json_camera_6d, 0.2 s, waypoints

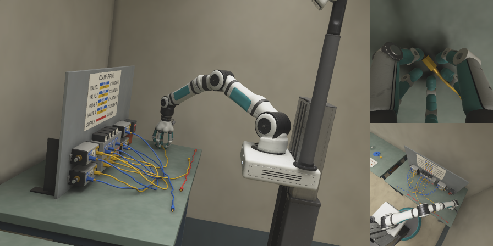R -129 127 2176, -16 96 24, 16 26 -95, 39, tips 0 -33 146, 24 -8 146, 15 20 146, -14 20 146, -23 -7 147. Base. Camera 565, 15 -97 -19
{"arm": {"position": [-0.129, 0.127, 2.176], "rotation": [0.974, 0.111, 0.197, 0.163, 0.260, -0.952], "gripper": 0.039, "thumb": [0.000, -0.033, 0.146], "index": [0.024, -0.008, 0.146], "middle": [0.015, 0.020, 0.146], "ring": [-0.014, 0.020, 0.146], "little": [-0.023, -0.007, 0.147]}, "base": [0.000, 0.000, 0.000]}

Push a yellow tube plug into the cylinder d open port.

{"arm": {"position": [-0.129, 0.128, 2.176], "rotation": [0.974, 0.110, 0.197, 0.163, 0.259, -0.952], "gripper": 0.038, "thumb": [0.000, -0.033, 0.147], "index": [0.024, -0.008, 0.146], "middle": [0.014, 0.020, 0.146], "ring": [-0.014, 0.019, 0.146], "little": [-0.023, -0.007, 0.147]}, "base": [0.000, 0.000, 0.000]}
